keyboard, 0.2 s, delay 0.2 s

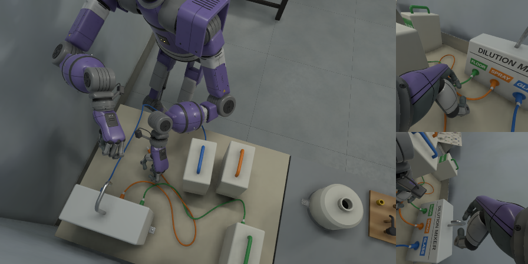R -236 756 261, -38 77 -51, 68 -15 -72, 12, tips 18 28 106, 18 66 107, 7 43 74, -10 40 66. L -145 977 259, -55 80 -24, -56 -14 81, 12, tips 17 -28 106, 17 -67 108, 6 -44 74, -10 -40 66. Base. Camera 1840, 5 91 41, 100 -5 0

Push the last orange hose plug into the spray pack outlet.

L> d3 f1 w13 k2 e8 l2 x1
